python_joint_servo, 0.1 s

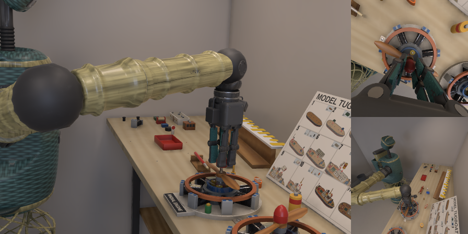R joints 139 70 53 112 -72 -92 -161, 625 -431 123, 0 1 -100, 32 -95 -1, 24. Torso joints 394. Camera 287 -1454 457, 20 96 -21, 98 -20 4
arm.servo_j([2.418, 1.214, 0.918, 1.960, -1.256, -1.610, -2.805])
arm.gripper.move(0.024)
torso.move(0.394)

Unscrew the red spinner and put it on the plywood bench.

arm.servo_j([2.431, 1.194, 0.936, 1.972, -1.233, -1.629, -2.679])
arm.gripper.move(0.018)
